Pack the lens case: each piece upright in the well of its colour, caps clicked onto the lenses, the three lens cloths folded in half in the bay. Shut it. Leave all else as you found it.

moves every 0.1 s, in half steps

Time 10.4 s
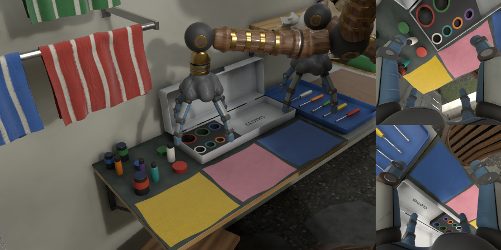C531 R600647534500600500420500440196t500390679i609500679m500609679r391500679e689611491 L507646493500600500568500573195t500610679i610500679m500390679r390500679e610583495

L494502500499530501500t500490500i490500500m500510500r510500500
L493500498500534503500t500488500i488500500m500512500r512500500
L493500498500534503500t500490500i489500500m500511500r511500500
L492500500501534501500t500493500i489500500m500511500r511500500
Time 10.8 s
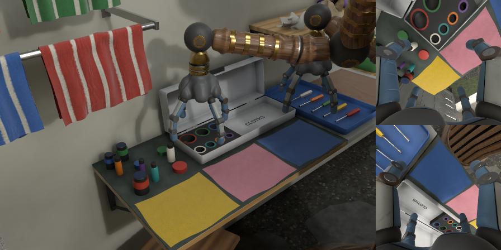C531 R600648534500600500420500440196t500390679i609500679m500609679r391500679e689611491 L505647493499600499584502554174t500597679i597500679m500403679r403500679e609588489

L493500498500534500500t500495500i489500500m500511500r511500500
L493500498500534503500t500495500i489500500m500511500r511500500
L493500501500534503500t500494500i489500500m500511500r511500500
L494500500501534501500t500493500i489500500m500511500r511500500
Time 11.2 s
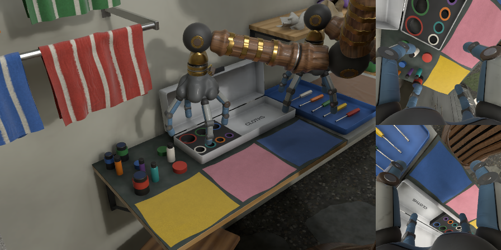C531 R600648534500600500420500440196t500390679i609500679m500609679r391500679e689611491 L503647493497600499595503530154t500590679i584500679m500416679r416500679e607593483

L493500498500534500500t500492500i489500500m500511500r511500500
L492500500500534503500t500491500i488500500m500512500r512500500
L493500498500534503500t500491500i488500500m500512500r512500500
L494500500501534501500t500491500i495500500m500505500r505500500
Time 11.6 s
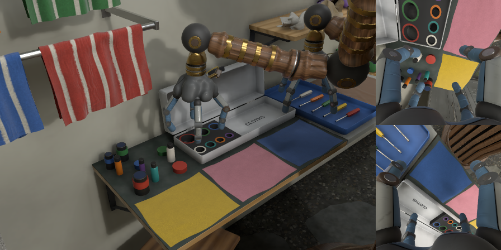C531 R600648534500600500420500440196t500390679i609500679m500609679r391500679e689611491 L501647494496600500600504507133t500581679i572500679m500428679r428500679e605597476

L494500500500534500500t500491500i495500500m500505500r505500500
L493500501499534501500t500491500
L493500498500532503500t500500499i498500500m500502500r502500500
L494500500501532501500t500494499i488500498m500512498r512500498
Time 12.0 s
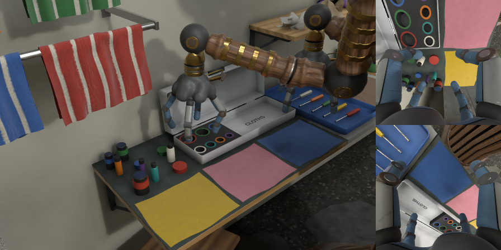C531 R600648534500600500420500440196t500390679i609500679m500609679r391500679e689611491 L499647494495600500597505478116t500570679i566500679m500434679r434500679e602601469

L494500500501534501500t500498500i499500500m500501500r501500500
L493500498501534501500t500495500
L493500498500534503500
L493500498500534503500t500498500
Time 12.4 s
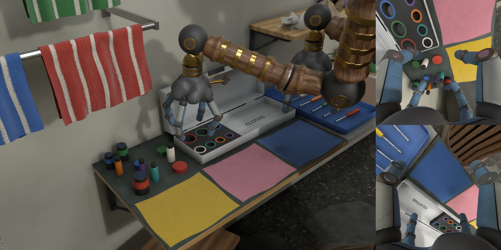C531 R600648534500600500420500440196t500390679i609500679m500609679r391500679e689611491 L498647494494600502590506456110t500567679i563500679m500437679r437500679e598604461

L494500500500534500500
L494498500500534500500
L494498500500534503500
L493500501500534503500
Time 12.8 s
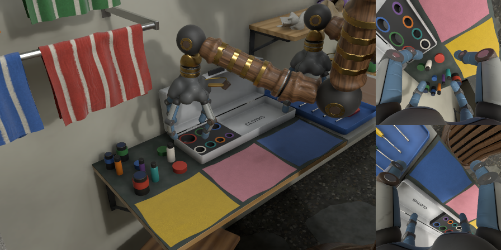C531 R600648534500600500420500440196t500390679i609500679m500609679r391500679e689611491 L496648494493600503575507434110t500565679i564500679m500436679r436500679e593607454

L493500498501534501500
L493500498501534501500
L494500500501534501500
L494500500500534503500
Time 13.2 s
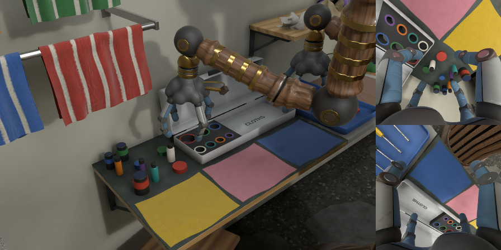C531 R600648534500600500420500440196t500390679i609500679m500609679r391500679e689611491 L494648495493600505551508415110t500565679i564500679m500436679r436500679e588609448

L494498500500534503500
L494498500501532501500
L494500500500532500500
L493500501499534501500
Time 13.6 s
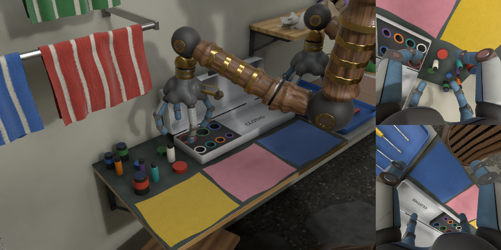C531 R600648534500600500420500440196t500390679i609500679m500609679r391500679e689611491 L492648495493600506528508404110t500565679i564500679m500436679r436500679e585609445

L493500501500534503500
L493498498500534503500
L493498498500534503500e496500507
L496498501501534501500
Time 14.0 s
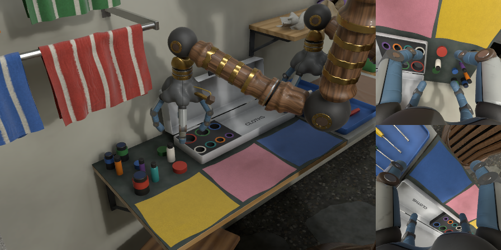C531 R600648534500600500420500440196t500390679i609500679m500609679r391500679e689611491 L490648495494600507504507400110t500565679i564500679m500436679r436500679e583610445

L496500501501532501500
L497500500500518503500
hold
L501498499500500500500
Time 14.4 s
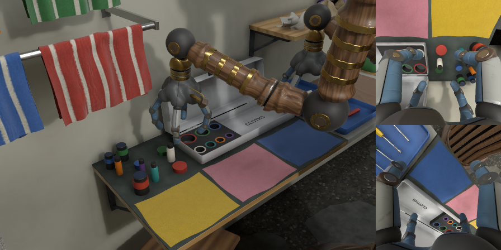C531 R600648534500600500420500440196t500390679i609500679m500609679r391500679e688611491 L489648496494599508486507401110t500565679i564500679m500436679r436500679e582610444

hold
L503498500
hold
hold
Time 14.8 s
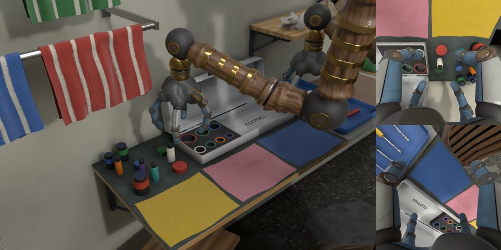C531 R600648534500600500420500440196t500390679i609500679m500609679r391500679e688611491 L489648496494599508486507401110t500565679i564500679m500436679r436500679e582609445

L503498497
L506496497
hold
hold
hold
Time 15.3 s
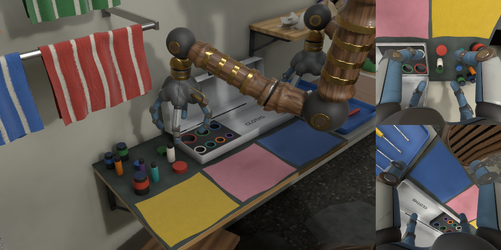C531 R600648534500600500420500440196t500390679i609500679m500609679r391500679e688611491 L490648495494599508486507401110t500565679i564500679m500436679r436500679e582610444

L494510508499500499500t500495500i494500500m500506500r506500500
L485522516496500498500t500489500i489500500m500511500r511500500
L482526522496500498500t500488500i488500500m500512500r512500500
L484526521496500498500t500488500i487500500m500513500r513500500
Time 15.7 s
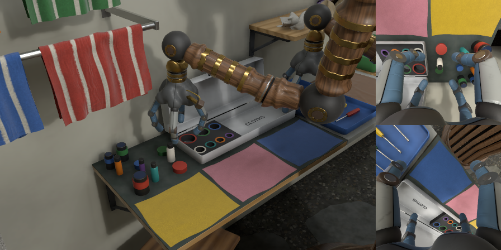C531 R600648534500600500420500440196t500390679i609500679m500609679r391500679e688611491 L487652498496600506486506401092t500556679i556500679m500444679r444500679e582608453

L484526521496500498500t500488500i487500500m500513500r513500500
L482524519496500498500t500488500i487500500m500513500r513500500
L482524519496500498500t500488500i487500500m500513500r513500500e488482546
L485526519496500498500t500488500i487500500m500513500r513500500e489482543
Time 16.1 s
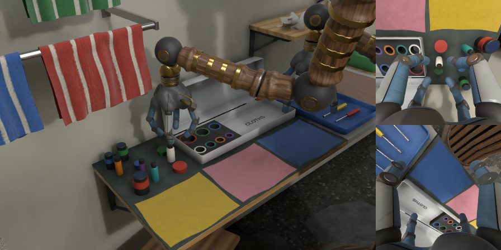C531 R600648534500600500420500440196t500390679i609500679m500609679r391500679e689611491 L482659503498600503486503401062t500541679i541500679m500459679r459500679e579604463

L484526521496500498500t500497499i495500498m500505498r505500498
L485522519496500498500t500490496i484500493m500516493r516500493
L491512511t500497500i497500500m500503500r503500500
Lt500492498i489500497m500511497r511500497
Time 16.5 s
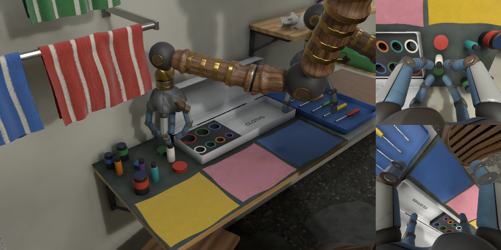C531 R600648534500600500420500440196t500390679i609500679m500609679r391500679e689611491 L479664507500600500486500401038t500531677i527500676m500473676r473500676e576601469

Lt500488495i482500492m500518492r518500492
Lt500502501i502500501m500498501r498500501
Li510500505m500490505r490500505
hold
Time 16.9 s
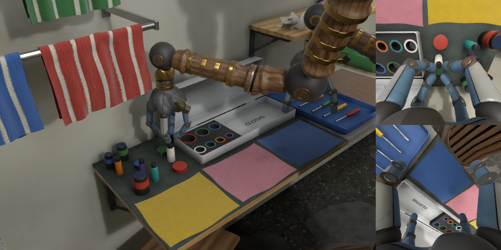C531 R600648533500600500420500440196t500390679i609500679m500609679r391500679e689611491 L479663507500600500486500401028t500527676i521500674m500479674r479500674e576601469

hold
Lt500500501
Li501500500m500499500r499500500
hold
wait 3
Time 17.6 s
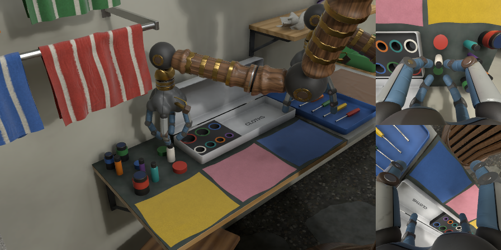C531 R600648534500600500420500440196t500390679i609500679m500609679r391500679e689611491 L479663507500600500486500401043t500532679i532500679m500468679r468500679e576601469

L501516499
L501534499
L501540499
L501538499
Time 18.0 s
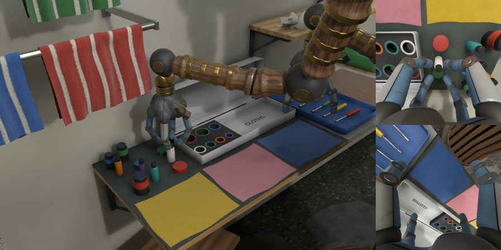C531 R600648534500600500420500440196t500390679i609500679m500609679r391500679e689611491 L479670507500600500486500401044t500532679i532500679m500468679r468500679e576602468

L501538499
L503534500
L503520500
hold
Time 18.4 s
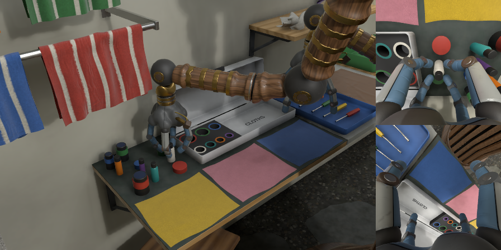C531 R600648534500600500420500440196t500390679i609500679m500609679r391500679e689611491 L479677507500600500486500401044t500532679i532500679m500468679r468500679e575602466

hold
hold
Lt500497500i497500500m500503500r503500500
Lt500495500i495500500m500505500r505500500
L501496499t500495500i495500500m500505500r505500500
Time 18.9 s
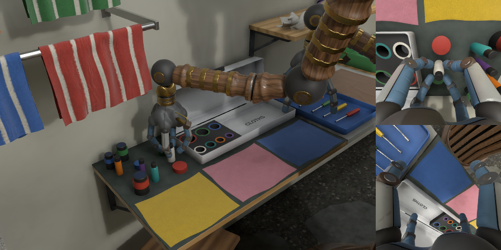C531 R600648534500600500420500440196t500390679i609500679m500609679r391500679e689611491 L479677507500600500486500401039t500529679i530500679m500470679r470500679e575602466

Lt500495500i494500500m500506500r506500500
Lt500495500i494500500m500506500r506500500
Lt500495500i494500500m500506500r506500500
Lt500495500i494500500m500506500r506500500
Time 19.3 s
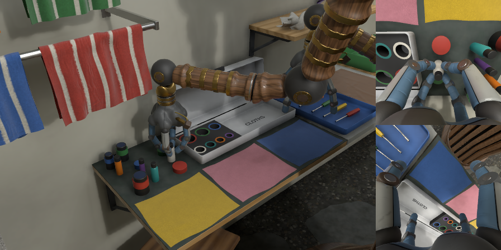C531 R600648534500600500420500440196t500390679i609500679m500609679r391500679e689611491 L479677507500600500486500401025t500522679i523500679m500477680r477500680e575602466

Lt500497500i494500500m500506500r506500500
Lt500497498i495500497m500505497r505500497
Lt500493496i490500494m500510494r510500494
Lt500489494i485500491m500515491r515500491
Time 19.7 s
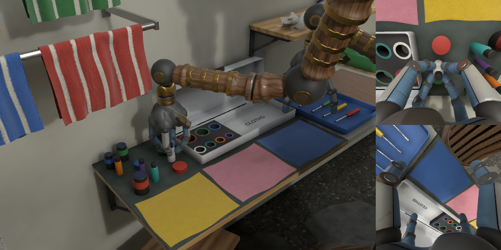C531 R600648534500600500420500440196t500390679i609500679m500609679r391500679e689611491 L479677507500600500486500401023t500521679i521500679m500479679r478500679e575602466

Lm500515491r516500491
L501494499m500515492
L504474502r515500492e504496513
L508454503e507496513
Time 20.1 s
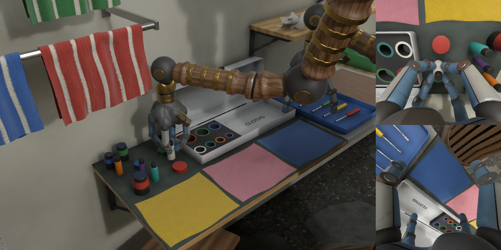C531 R600648534500600500420500440196t500390679i609500679m500609679r391500679e689611491 L479675507500600500486500401022t500521679i521500679m500479679r479500679e576602467

L521450505e513500502
L532456503
L538462503
L542470501
